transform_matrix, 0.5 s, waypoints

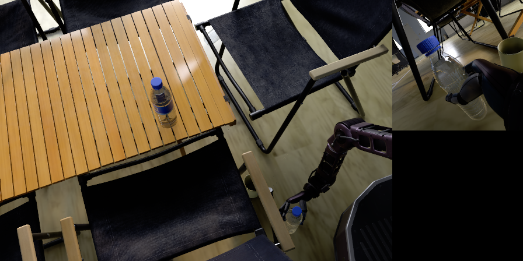R 336 -251 118, 47 81 -34, 87 -50 0, 53, tips 13 11 105, 17 79 107, 3 73 105, -11 75 102, -23 87 86. Camera 673 21 1520, -8 -48 -88, -94 32 -9
matrix: 0.170 0.865 0.471 0.336 0.292 -0.501 0.815 -0.251 0.941 -0.001 -0.338 0.118; gripper: 0.053; thumb: 0.013 0.011 0.105; index: 0.017 0.079 0.107; middle: 0.003 0.073 0.105; ring: -0.011 0.075 0.102; little: -0.023 0.087 0.086

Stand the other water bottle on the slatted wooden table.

matrix: 0.189 0.857 0.480 0.336 0.301 -0.515 0.802 -0.259 0.935 -0.007 -0.356 0.150; gripper: 0.038; thumb: 0.015 0.049 0.093; index: 0.017 0.065 0.108; middle: 0.003 0.063 0.103; ring: -0.010 0.068 0.102; little: -0.023 0.088 0.086
